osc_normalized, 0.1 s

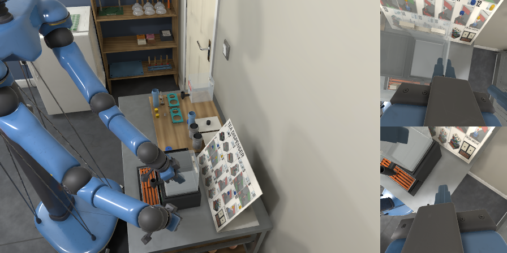R 684 -333 200, 24 52 -82, 91 -42 0, 0. L 677 -176 220, 50 18 -85, 34 -94 0, 7. Base. Camera 785 -861 1194, -8 71 -70, 99 14 3

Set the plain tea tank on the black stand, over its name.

[0.000, 0.000, 0.000, 0.000, 0.000, 0.000, 1.00, -0.002, 0.000, -0.011, 0.000, 0.000, 0.000, 1.00, 0.000, 0.000, 0.000]
